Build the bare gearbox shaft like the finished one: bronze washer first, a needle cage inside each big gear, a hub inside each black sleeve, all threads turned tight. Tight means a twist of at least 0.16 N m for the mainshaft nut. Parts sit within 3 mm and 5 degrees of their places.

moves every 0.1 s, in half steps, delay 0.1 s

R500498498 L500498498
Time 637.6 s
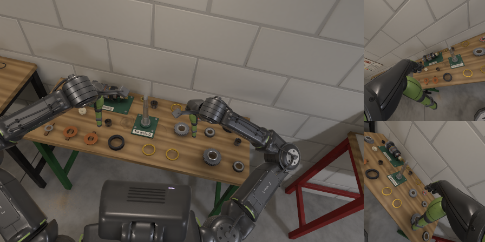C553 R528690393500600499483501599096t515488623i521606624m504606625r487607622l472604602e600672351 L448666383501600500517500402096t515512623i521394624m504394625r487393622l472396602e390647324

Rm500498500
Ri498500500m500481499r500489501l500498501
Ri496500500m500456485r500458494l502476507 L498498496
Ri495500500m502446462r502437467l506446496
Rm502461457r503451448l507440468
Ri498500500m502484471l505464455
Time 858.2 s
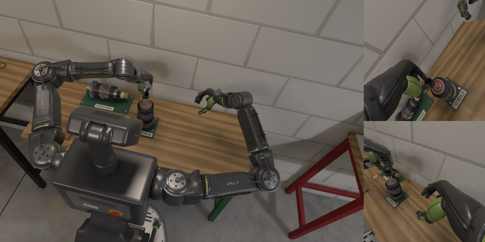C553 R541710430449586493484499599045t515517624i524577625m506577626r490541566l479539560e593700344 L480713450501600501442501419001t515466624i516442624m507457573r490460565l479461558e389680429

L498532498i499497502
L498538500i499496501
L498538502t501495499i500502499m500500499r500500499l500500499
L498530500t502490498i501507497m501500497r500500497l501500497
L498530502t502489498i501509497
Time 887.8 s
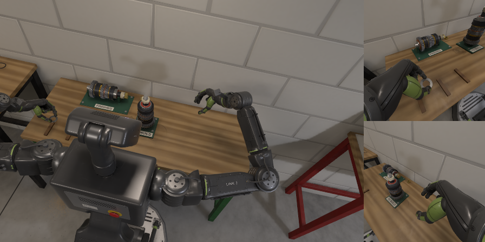C553 R541710430449586493484499599045t515517624i524577625m506577626r490541566l479539560e593700344 L372753435549585482467500406012t515472624i515434625m506455563r490457556l478459551e329695350

L595450513500506498500t501491498i501509498
L595448513500506500500t500495499i500505499
L595448513500506500500
L595448513500508498500l501500501
L593450513500508498500m500500501
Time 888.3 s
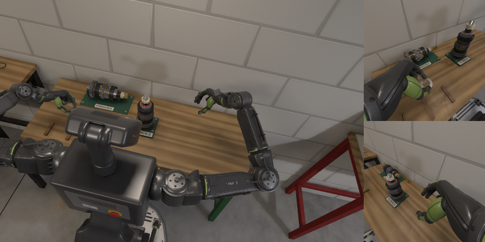C553 R541710430449586493484499599045t515517624i524577625m506577626r490541566l479539560e593700344 L397739439548585479461499408012t515472624i515434625m506455563r490457556l478459551e329696361

L593450513500506500500
L595450513500506500500
L595448513502506498500
L592448511502506498500e536506593
L592448511500506500500e544496595
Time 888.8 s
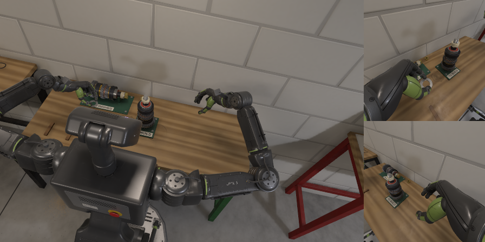C553 R541710430449586493484499599045t515517624i524577625m506577626r490541566l479539560e593700344 L423726442547585476455500411012t515472624i515434625m507455564r490457556l478459551e334701383

L592448511500506500500e555492595
L594448511500506500500e562490589
L594450511502508500500e567484584
L594452511502508500500e574476579
L596456510500508500500
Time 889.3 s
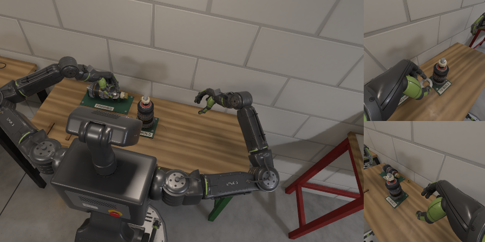C553 R541711430449586493484499599045t515517624i524577625m506577626r490541566l479539560e593700344 L448713446545585473449500414012t515472624i515434625m507455564r490457556l478459551e349698407

L596464510500506498500
L596478510500506498500
L586494511502504500500t501494498i501506498
L569514508502504500500
L544528503t501495499i501505499
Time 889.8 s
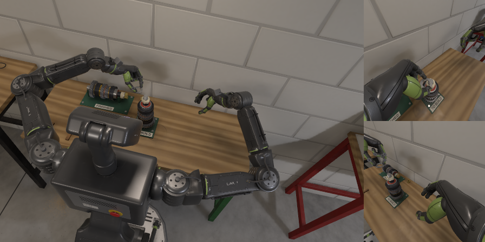C553 R541711430449586493484499599045t515517624i524577625m506577626r490541566l479539560e593700344 L473706449543585470444499417012t515472624i515434625m507455564r490457556l478459551e370694424

L518536500
L504530499
L498522498t500495499
L498512498
hold
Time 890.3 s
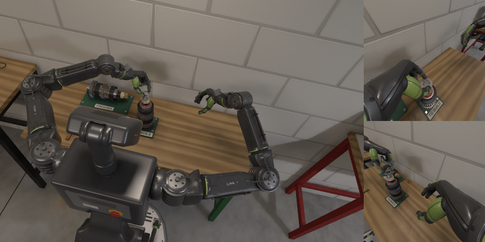C553 R541710430449586493484499599045t515517624i524577625m506577626r490541566l479539560e593700344 L480714450543585470443500418012t515472624i515434625m507455564r490457556l478459551e375697426

hold
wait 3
L495498497
L493498497
hold
hold
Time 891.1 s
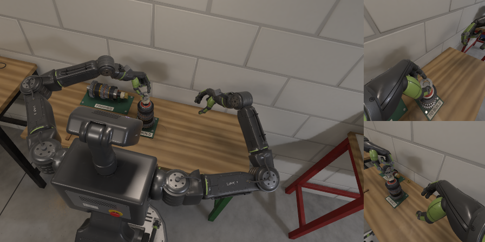C553 R541711430449586493484499599045t515517624i524577625m506577626r490541566l479539560e593700344 L479715450543585470443500418012t515472624i515434625m507455564r490457556l478459551e374698426

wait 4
L498502498498502498500
L498508500497502495500
L498512500497500496500
L496514499
L498514498e496504501
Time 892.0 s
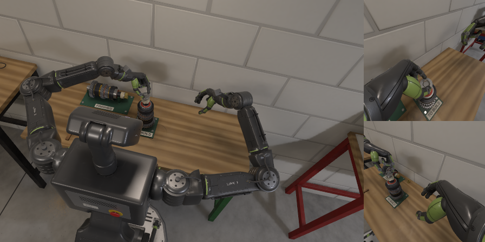C553 R541711430449586493484499599045t515517624i524577625m506577626r490541566l479539560e593700344 L479716450544584468442499418012t515472624i515434625m507455564r490457556l478459551e374699426

L498514498e496502499
L498510498e498502498
L498508498
hold
hold
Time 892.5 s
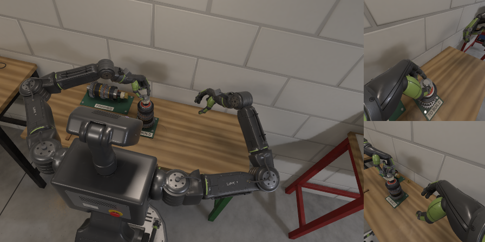C553 R541710430449586493484499599045t515517624i524577625m506577626r490541566l479539560e593700344 L479720451544584468443499418012t515472624i515434625m507455564r490457556l478459551e373700425

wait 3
Lt500496499i500504499m500500501r500500501
Lt500501500i500499500m500501505r500501502l501502502
Lt500506500i500495500m500501504r500502506l501502505
Lt500508500i500493500m500501508r500502508l500501504
Ll500501503
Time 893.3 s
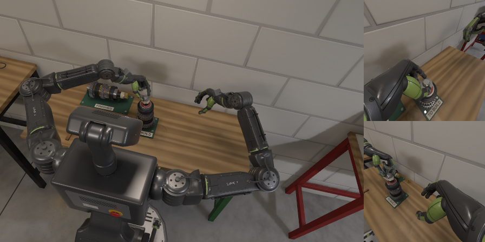C553 R541710430449586493484499599045t515517624i524577625m506577626r490541566l479539560e593700344 L479720451544584468443499418016t515475624i515431625m507456568r490459561l479461555e373700425

Lm500500505r500501503l500500502
Lr500500502
Lr500500501l500500502
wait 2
L487490505l501500501
L473480516
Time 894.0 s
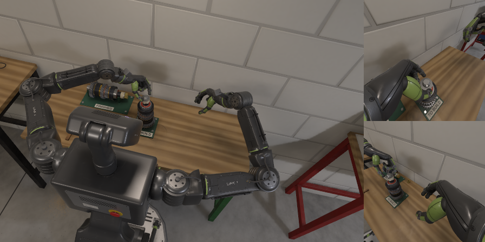C553 R541710430449586493484499599045t515517624i524577625m506577626r490541566l479539560e593700344 L479720451544584468443499418023t515480624i515427625m507457574r490460566l478461559e373700425

L455468530
L443462541t500504500i500496500
L447472542502502500500
L460486541505506503500
L477504536512512508500
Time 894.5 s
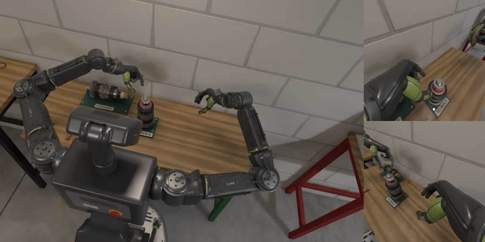C553 R541710430449586493484499599045t515517624i524577625m506577626r490541566l479539560e593700344 L470714458545584468442500418026t515482624i515425625m507457574r490460566l479461559e368699423

L492516530519520510500
L502530528523524512500
L506540529525524513500
L508544529525524513500
L508546529525524513500e525510511
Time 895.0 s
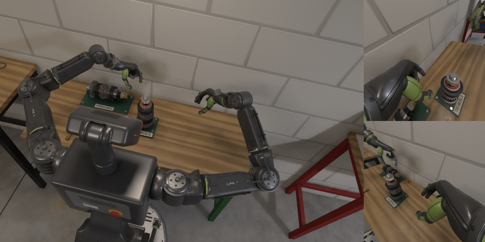C553 R541711430449586493484499599045t515517624i524577625m506577626r490541566l479539560e593700344 L466719468531592476429506430029t515484624i515423625m507457574r490460566l479461559e372701425

L508548529525524513500e527506513
L510548529525524513500
L510548529523524514500
L510546529523524514500
L508548529525524513500
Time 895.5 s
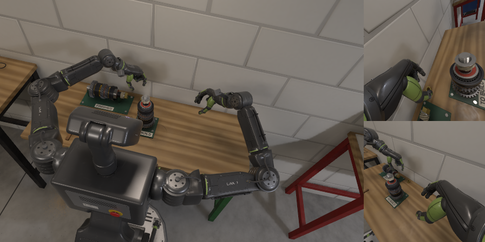C553 R541710430449586493484499599045t515517624i524577625m506577626r490541566l479539560e593700344 L468733477515599492414509450029t515484624i515423625m507457574r490460566l479461559e380704428

L508548529525524511500
L508548529525524511500
L508548529525524513500
L508546527523524514500
L509548525523524514500
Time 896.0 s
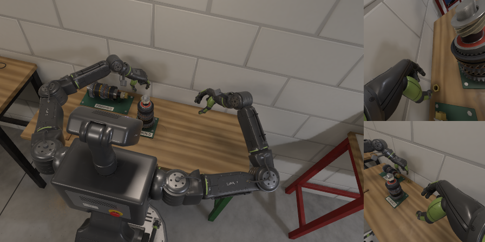C553 R541710430449586493484499599045t515517624i524577625m506577626r490541566l479539560e593700344 L470746486503599512404507473029t515484624i515423625m507457574r490460566l479461559e387709430

L506548519523522512500
L503546514520520510500
L501550512511512506500
L502552510e516520499
L499546506e510516498
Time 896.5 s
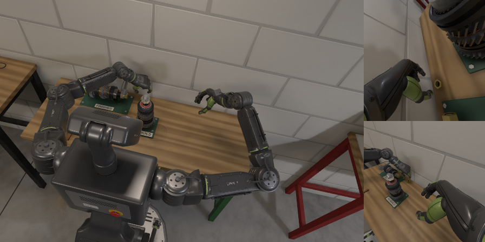C553 R541710430449586493484499599045t515517624i524577625m506577626r490541566l479539560e593700344 L472760493497596529400500491029t515484624i515423625m507457574r490460566l479461559e393715431

L498532500
L497516496
hold
hold
hold
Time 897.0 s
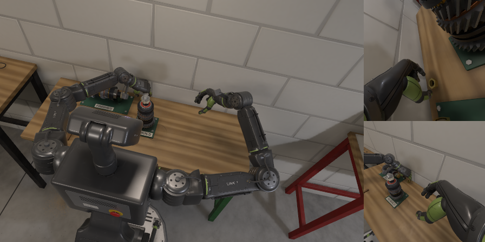C553 R541710430449586493484499599045t515517624i524577625m506577626r490541566l479539560e593700344 L472768493497596529400500491029t515484624i515423625m507457574r490460566l479461559e394718430

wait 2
L498512502500498500500
L497528505500496500500
L496536501
L496530499
L498518498
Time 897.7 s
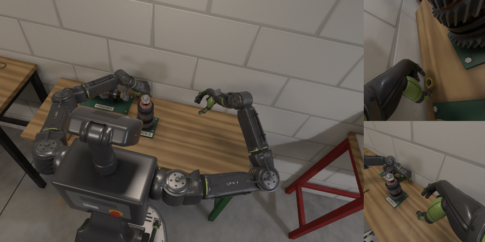C553 R541710430449586493484499599045t515517624i524577625m506577626r490541566l479539560e593700344 L472772494496596529401500489029t515484624i515423625m507457574r490460566l479461559e395720430

hold
hold
Lt500495500i500504500
hold
Lt500495500i500504500
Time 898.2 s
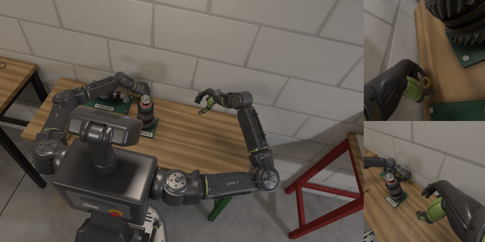C553 R541710430449586493484499599045t515517624i524577625m506577626r490541566l479539560e593700344 L472775494496596529401500489027t515483624i515424625m507457574r490460566l479461559e395721429

Lt500497500i500504500
Lt500497500i500504500
Li500504500
Lt500497500i500504500
Li500504500
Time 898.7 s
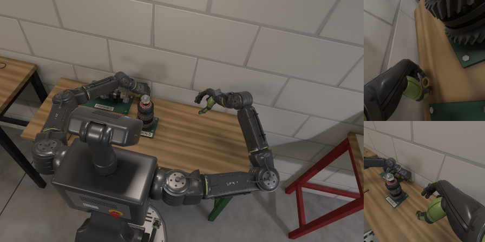C553 R541710430449586493484499599045t515517624i524577625m506577626r490541566l479539560e593700344 L472775494496596529401500489018t515477624i515430625m507457574r490460566l479461559e395721429

Lt500497500i500504500
Li500503499
Lt500490498i501511497m500500498r500500498l500500498
Lt501482495i502518494m500500497r500500497
Lt502480494i503519494m500500497r500500497l501500497
Lt502479494i503520494m500500497r500500497
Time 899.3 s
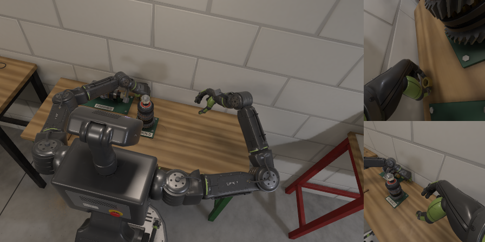C553 R541710430449586493484499599045t515517624i524577625m506577626r490541566l479539560e593700344 L472775494496596529401499489014t515474624i515434625m507457573r490460565l479461558e395721430

Lm500500497r500500497l501499498
Lm500500497r500500497l500500498
Lm500500497r500500497l500500498
L498494498
L498482498m500500497r500499497l500499498
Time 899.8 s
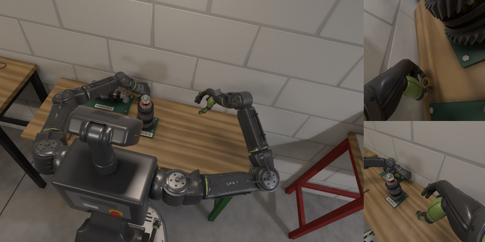C553 R541710430449586493484499599045t515517624i524577625m506577626r490541566l479539560e593700344 L472775494496596529401500489013t515474624i515435625m507457568r490460560l479461555e395721430

L498462498
L499438494m500500497l500499498
L500418490502496500500
L502412479500484500500m500499499r499499499l500499499e481448506
L504412473500470500500
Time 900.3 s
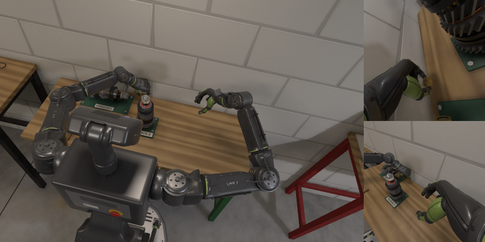C553 R541711430449586493484499599045t515517624i524577625m506577626r490541566l479539560e593700344 L472766493496596529401500489013t515474624i515435625m507457564r490459557l479459552e393716430

L505414466500464500500
L507418464500464500500m500499499r500498499
L504418462500464500500
L506418462500462500500
L506418462500462498500
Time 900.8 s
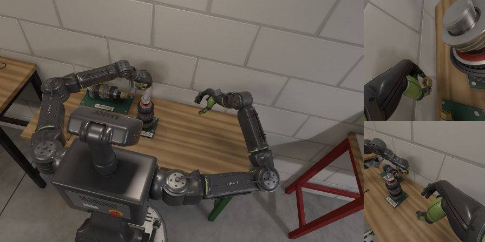C553 R541710430449586493484499599045t515517624i524577625m506577626r490541566l479539560e593700344 L474741485487595527409500459014t515474624i515434625m507455563r490457556l478459551e390702431

L506418460500464498500
L506420460500464500500
L506422460498464500500e531444500
L506428462498464500500e534440497
L506434460500464502500e538448496
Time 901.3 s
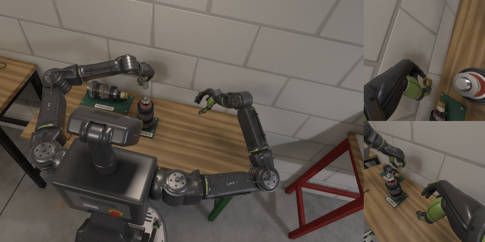C553 R541710430449586493484499599045t515517624i524577625m506577626r490541566l479539560e593700344 L476720474480596522427500431014t515474624i515434625m507455562r490457556l478459551e395689432

L508442451500464502500e544454495
L508448441500464500500e543456493
L508466433500466500500e539462492
L510486430500470500500e537464490
L508510443500476500500e529468490
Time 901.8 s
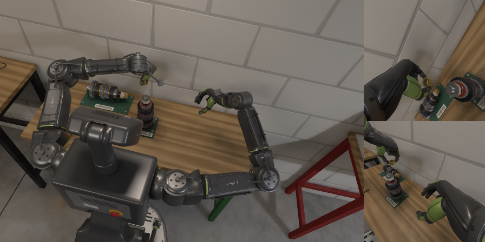C553 R541711430449586493484499599045t515517624i524577625m506577626r490541566l479539560e593700344 L478707460474595514454500411014t515474624i515434625m507455562r490457556l478459551e405677430

L504524458500482500500e520472490
L501532475500490500500e511482494
L499532488e506496499
L497524496
L498516498498500500500
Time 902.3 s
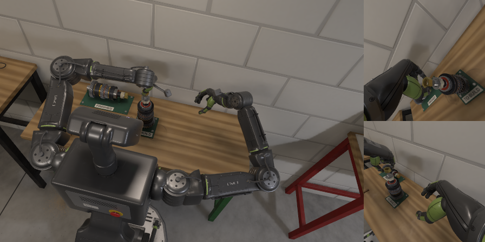C553 R541710430449586493484499599045t515517624i524577625m506577626r490541566l479539560e593700344 L480713450472595511466500406014t515474624i515434625m507455562r490457556l478459551e409671428

L498506498
hold
L498498498
hold
hold
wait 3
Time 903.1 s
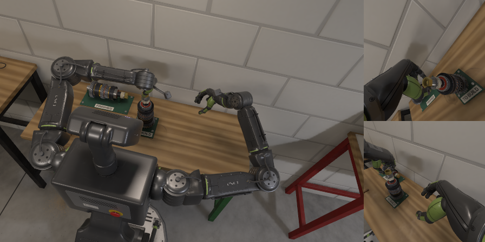C553 R541711430449586493484499599045t515517624i524577625m506577626r490541566l479539560e593700344 L480715450472595510466499406014t515474624i515434625m507455562r490457556l478459551e409672429

L499502496
L501504496
L500506498
L498506498
L498506498
L498506498500502500500
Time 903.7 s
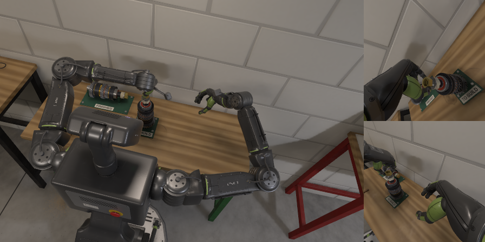C553 R541711430449586493484499599045t515517624i524577625m506577626r490541566l479539560e593700344 L480717450472595510466499406014t515474624i515434625m507455562r490457556l478459551e409673429

L497502496502514500500
L497500496500528498500
L495500497500536498500t501480494
L495500497500536500500
L497500496500536500500
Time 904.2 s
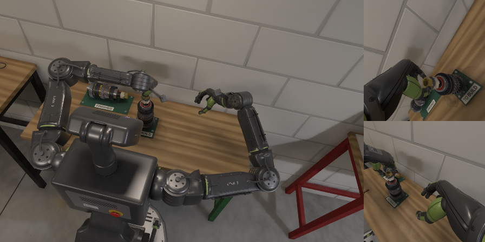C553 R541710430449586493484499599045t515517624i524577625m506577626r490541566l479539560e593700344 L480718450474596513454500411014t515474624i515435625m507455562r490457556l478459551e404675429

L495500497500534500500
L495500495500536500500e467508499
L495500497500536500500
L495500497500536500500
L495500497500534500500
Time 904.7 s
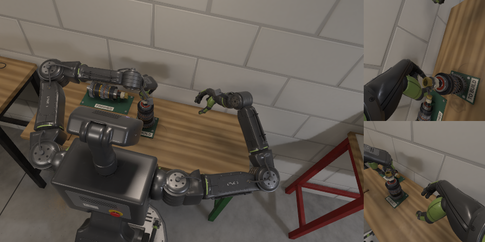C553 R541710430449586493484499599045t515517624i524577625m506577626r490541566l479539560e593700344 L480718450480595523425500433014t515473624i515434625m507455562r490457556l478459551e396678429

L495500497498534500500
L495500497498536498500
L493500497500536498500
L493500497500536500500
L495500497500534500500
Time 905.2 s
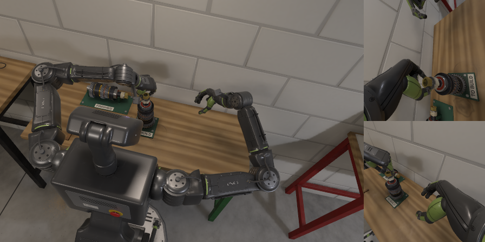C553 R541711430449586493484499599045t515517624i524577625m506577626r490541566l479539560e593700344 L480718450488596527409500458014t515473624i515434625m507455562r490457556l478459551e388683429

L493500497500532500500
L495500497500520500500
hold
hold
L496500499498500500500
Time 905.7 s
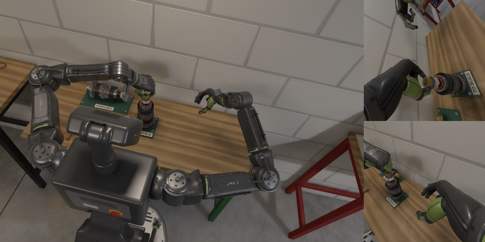C553 R541711430449586493484499599045t515517624i524577625m506577626r490541566l479539560e593700344 L480718449495595530402500482014t515473624i515434625m507455562r490457556l478459551e385686429

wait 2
Lt501485496i503516495
Lt500495499i501505499
Lt500501500i500499500
Lt500503500i500497500
Lt500505500i500496500
Lt500510500i500490499m500501505r500502504l500500503
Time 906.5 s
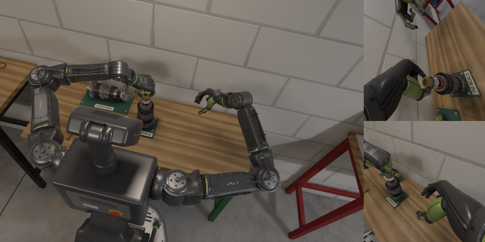C553 R541710430449586493484499599045t515517624i524577625m506577626r490541566l479539560e593700344 L480718449495596529402500482017t515475624i515431626m507455562r490457556l478459551e385686429

Lt500508501i500492500m500502507r500501503l500501503
Lm499501508r500502506l501502506
Li500499500m499500506r500501504
Li500501500m500500504r500500504l500500503
Lm500500503r500500502l500500502
